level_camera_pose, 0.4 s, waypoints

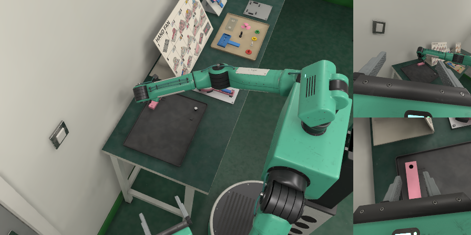R -93 1453 1080, 27 78 57, 91 -1 -41, 47. L -39 1051 340, -41 7 91, 90 -13 41, 110. Base. Camera 1526, 1 84 54, 100 -1 0
R477863520527578557591499459047 L490763335459507591590487541110 B500500500

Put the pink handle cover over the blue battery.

R476875521527578556590499457047
